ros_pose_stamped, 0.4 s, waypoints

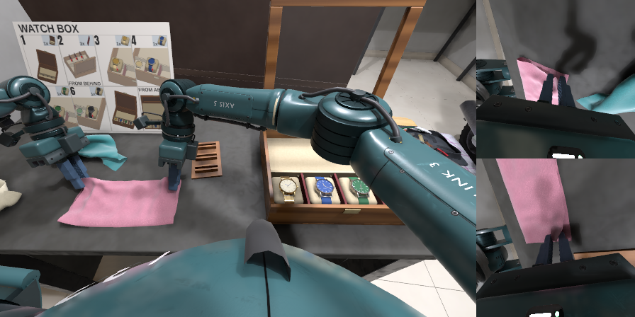R 369 189 22, -39 16 -91, 92 13 -37, 13. L 348 414 25, -35 -24 -91, 93 1 -36, 11. Base. Head 6 49. Camera 107 8 429, 66 7 -75, 10 -100 0
right_pose: {position: {x: 0.3686, y: 0.1894, z: 0.0221}, orientation: {x: -0.656, y: -0.724, z: 0.073, w: 0.200}}
right_gripper: {position: 0.0132}
left_pose: {position: {x: 0.3483, y: 0.4135, z: 0.0249}, orientation: {x: -0.672, y: -0.709, z: 0.211, w: 0.047}}
left_gripper: {position: 0.0114}
base: {forward: 0.0000, left: 0.0000, turn_left: 0.000}
head: {pan: 0.100, tilt: 0.851}

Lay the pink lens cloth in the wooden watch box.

right_pose: {position: {x: 0.3714, y: 0.1886, z: 0.0246}, orientation: {x: -0.657, y: -0.723, z: 0.073, w: 0.201}}
right_gripper: {position: 0.0157}
left_pose: {position: {x: 0.3507, y: 0.4153, z: 0.0265}, orientation: {x: -0.672, y: -0.708, z: 0.211, w: 0.048}}
left_gripper: {position: 0.0157}
base: {forward: -0.0001, left: 0.0001, turn_left: 0.000}
head: {pan: 0.101, tilt: 0.851}
